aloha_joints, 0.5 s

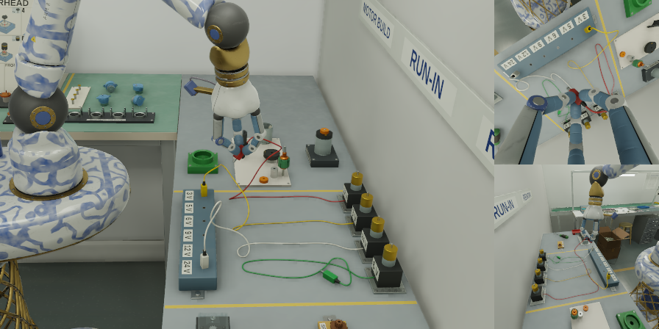R joints -7 12 -48 109 23 63 -68, 417 -200 213, 16 12 -98, 94 27 19, 8, tips 0 -10 144, 13 6 145, -12 5 145. Torso joints 506. Base. Camera 87 -1161 734, 30 82 -48, 95 -32 4
[-0.117, 0.213, -0.845, 1.895, 0.405, 1.092, -1.187, 0.06, 0.000, -0.010, 0.144, 0.013, 0.006, 0.145, -0.012, 0.005, 0.145, 0.506, 0.000, 0.000, 0.000]

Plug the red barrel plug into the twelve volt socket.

[0.293, 0.200, -0.924, 2.113, 0.822, 1.150, -2.038, 0.00, 0.000, -0.008, 0.144, 0.003, 0.003, 0.141, -0.002, 0.003, 0.140, 0.506, 0.000, 0.000, 0.000]
